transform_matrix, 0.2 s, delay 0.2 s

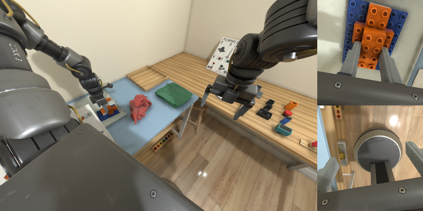R 457 -12 263, 0 0 -100, 0 -100 0, 110. L 309 571 52, 0 1 -100, -38 -92 -1, 30. Base. Camera 117 42 570, 56 36 -74, 54 -84 0
right matrix: 1.000 0.000 -0.001 0.457 0.000 -1.000 0.000 -0.012 -0.001 0.000 -1.000 0.263; gripper: 0.110
left matrix: 0.923 -0.384 0.003 0.309 -0.384 -0.923 0.005 0.571 0.000 -0.006 -1.000 0.052; gripper: 0.030
base: 0.000 0.000 0.000

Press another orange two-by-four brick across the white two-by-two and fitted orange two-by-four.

right matrix: 1.000 0.000 0.000 0.456 0.000 -1.000 0.000 -0.011 0.000 0.000 -1.000 0.263
left matrix: 0.921 -0.390 -0.004 0.303 -0.390 -0.921 -0.001 0.573 -0.003 0.002 -1.000 0.049; gripper: 0.000
base: 0.000 0.000 0.001
